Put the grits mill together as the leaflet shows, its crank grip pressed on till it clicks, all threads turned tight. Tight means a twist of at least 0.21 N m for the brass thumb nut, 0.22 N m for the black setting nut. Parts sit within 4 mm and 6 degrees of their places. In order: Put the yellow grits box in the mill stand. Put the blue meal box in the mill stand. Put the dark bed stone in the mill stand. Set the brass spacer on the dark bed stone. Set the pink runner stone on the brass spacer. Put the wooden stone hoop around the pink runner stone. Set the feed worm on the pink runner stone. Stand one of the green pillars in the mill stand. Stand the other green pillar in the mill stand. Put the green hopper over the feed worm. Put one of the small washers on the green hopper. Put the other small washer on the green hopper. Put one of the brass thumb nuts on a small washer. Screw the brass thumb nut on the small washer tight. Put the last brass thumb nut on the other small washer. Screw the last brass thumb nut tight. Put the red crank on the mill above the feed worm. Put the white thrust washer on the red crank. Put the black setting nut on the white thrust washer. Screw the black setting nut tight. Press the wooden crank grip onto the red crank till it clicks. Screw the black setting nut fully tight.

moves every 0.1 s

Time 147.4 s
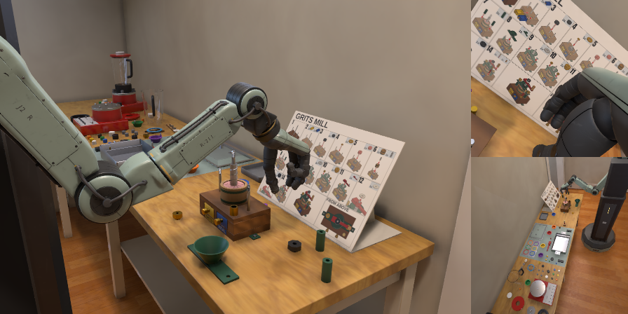C519 R533599481502600501584498554035t519529649i531583650m509583650r487548580e437578426

R537520468500500501500
R536520470
R532519474499501500500
R527516478
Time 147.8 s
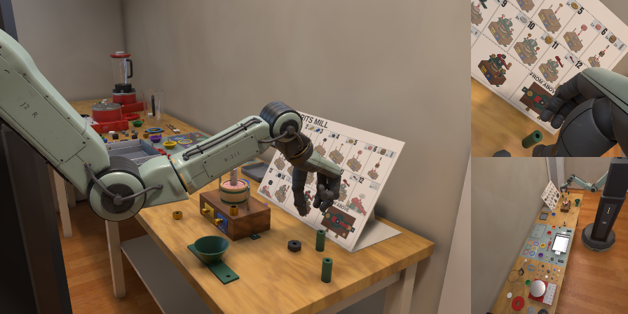C519 R548608468500600501584500554035t519529649i531583650m509583650r487548580e446574422

R520512484500500500500
R514508489
R507504494
hold
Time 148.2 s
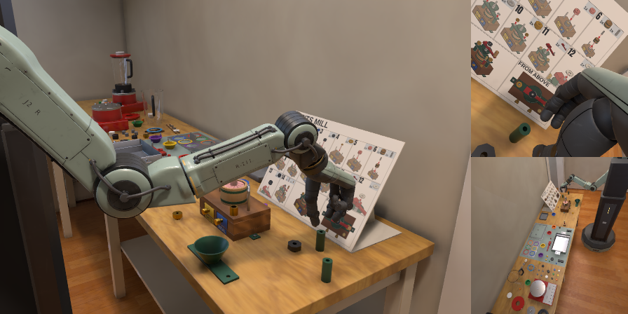C519 R553611464500600501584500554035t519529649i531583650m509583650r487548580e450572420

hold
hold
hold
hold
R500507504499500500500
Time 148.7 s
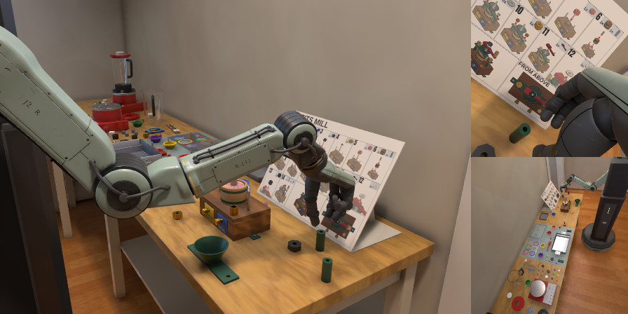C519 R553611464500600501584500554035t519529649i531583650m509583650r487548580e450572420

R501515509
R501520513
R501521512
R500520509
